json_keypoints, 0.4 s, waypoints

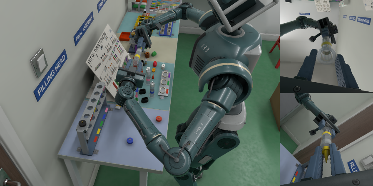R 399 -63 366, 0 100 0, 36 0 93, 14. L 401 66 367, -2 -100 0, 98 -2 19, 35. Base. Camera 244 899 991, 12 -72 -69, -99 -16 0
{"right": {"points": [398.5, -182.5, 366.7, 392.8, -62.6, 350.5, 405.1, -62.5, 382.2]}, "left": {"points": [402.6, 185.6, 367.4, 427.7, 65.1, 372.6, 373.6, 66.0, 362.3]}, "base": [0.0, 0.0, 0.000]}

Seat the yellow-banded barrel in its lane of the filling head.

{"right": {"points": [399.5, -182.1, 366.2, 390.2, -62.1, 354.8, 408.1, -62.1, 377.8]}, "left": {"points": [402.6, 185.7, 367.2, 421.1, 65.4, 377.8, 381.3, 65.9, 356.7]}, "base": [0.0, -0.2, 0.000]}
